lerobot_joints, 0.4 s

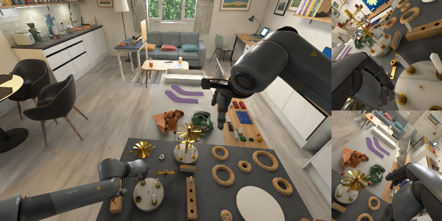R joints 66 57 -36 110 -121 96 -126, 539 -91 484, 0 0 -100, 100 0 0, 96, tips 17 -13 122, 29 106 123, 6 107 125, -18 107 121. L joints 11 62 -55 111 26 -27 24, 477 193 89, 8 -1 -100, -76 65 -7, 1, tips 17 -37 123, 24 -51 123, 6 -58 125, -14 -43 57. Torso joints 844. Base. Camera 136 15 791, 78 14 -62, 17 -98 0
{"right_j1.pos": 65.7, "right_j2.pos": 56.8, "right_j3.pos": -35.7, "right_j4.pos": 109.7, "right_j5.pos": -120.6, "right_j6.pos": 96.5, "right_j7.pos": -125.9, "right_grip.pos": 100, "right_thumb_x.pos": 16.8, "right_thumb_y.pos": -12.7, "right_thumb_z.pos": 121.9, "right_index_x.pos": 29.1, "right_index_y.pos": 106.0, "right_index_z.pos": 123.5, "right_middle_x.pos": 5.6, "right_middle_y.pos": 107.0, "right_middle_z.pos": 124.6, "right_ring_x.pos": -18.0, "right_ring_y.pos": 106.8, "right_ring_z.pos": 121.1, "left_j1.pos": 11.4, "left_j2.pos": 62.1, "left_j3.pos": -55.4, "left_j4.pos": 110.6, "left_j5.pos": 26.2, "left_j6.pos": -27.0, "left_j7.pos": 23.6, "left_grip.pos": 1, "left_thumb_x.pos": 17.4, "left_thumb_y.pos": -37.1, "left_thumb_z.pos": 122.9, "left_index_x.pos": 23.9, "left_index_y.pos": -51.4, "left_index_z.pos": 123.1, "left_middle_x.pos": 5.6, "left_middle_y.pos": -57.8, "left_middle_z.pos": 124.9, "left_ring_x.pos": -13.6, "left_ring_y.pos": -43.2, "left_ring_z.pos": 56.6, "t1.pos": 843.7, "forward.pos": 0.0, "left.pos": 0.0, "turn_left.pos": 0.0}

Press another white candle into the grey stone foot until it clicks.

{"right_j1.pos": 65.6, "right_j2.pos": 56.8, "right_j3.pos": -35.7, "right_j4.pos": 109.7, "right_j5.pos": -120.6, "right_j6.pos": 96.4, "right_j7.pos": -125.9, "right_grip.pos": 100, "right_thumb_x.pos": 16.8, "right_thumb_y.pos": -12.7, "right_thumb_z.pos": 121.9, "right_index_x.pos": 29.1, "right_index_y.pos": 105.9, "right_index_z.pos": 123.5, "right_middle_x.pos": 5.6, "right_middle_y.pos": 107.0, "right_middle_z.pos": 124.6, "right_ring_x.pos": -18.0, "right_ring_y.pos": 106.8, "right_ring_z.pos": 121.1, "left_j1.pos": 12.0, "left_j2.pos": 64.7, "left_j3.pos": -53.3, "left_j4.pos": 116.5, "left_j5.pos": 27.1, "left_j6.pos": -31.5, "left_j7.pos": 26.2, "left_grip.pos": 11, "left_thumb_x.pos": 17.3, "left_thumb_y.pos": -30.3, "left_thumb_z.pos": 123.2, "left_index_x.pos": 25.1, "left_index_y.pos": -59.1, "left_index_z.pos": 123.4, "left_middle_x.pos": 5.6, "left_middle_y.pos": -64.4, "left_middle_z.pos": 125.2, "left_ring_x.pos": -13.6, "left_ring_y.pos": -42.1, "left_ring_z.pos": 57.6, "t1.pos": 843.8, "forward.pos": 0.0, "left.pos": 0.0, "turn_left.pos": 0.0}
